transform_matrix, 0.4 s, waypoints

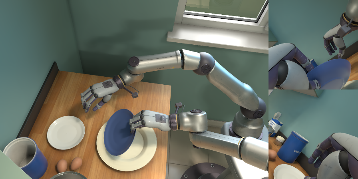R 777 -293 137, 59 23 -77, 73 24 64, 29, tips 17 28 136, 24 74 138, 6 74 138, -14 74 134. L 612 -174 150, 65 -13 -75, -73 16 -67, 0, tips 17 -42 136, 23 -58 137, 6 -56 136, -12 -57 134. Camera 722 258 982, -14 -59 -80, -98 19 3
right matrix: -0.330 0.734 0.594 0.777 0.944 0.241 0.227 -0.293 0.023 0.636 -0.772 0.137; gripper: 0.029; thumb: 0.017 0.028 0.136; index: 0.024 0.074 0.138; middle: 0.006 0.074 0.138; ring: -0.014 0.074 0.134
left matrix: -0.204 -0.730 0.653 0.612 -0.979 0.155 -0.133 -0.174 -0.004 -0.666 -0.746 0.150; gripper: 0.000; thumb: 0.017 -0.042 0.136; index: 0.023 -0.058 0.137; middle: 0.006 -0.056 0.136; ring: -0.012 -0.057 0.134

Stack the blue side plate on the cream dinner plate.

right matrix: -0.293 0.751 0.592 0.807 0.956 0.226 0.187 -0.291 0.007 0.620 -0.784 0.068; thumb: 0.017 0.029 0.136; middle: 0.005 0.074 0.138
left matrix: -0.204 -0.727 0.656 0.588 -0.979 0.158 -0.129 -0.168 -0.010 -0.668 -0.744 0.105; thumb: 0.019 -0.067 0.125; index: 0.022 -0.042 0.130; middle: 0.005 -0.051 0.133; ring: -0.012 -0.054 0.133
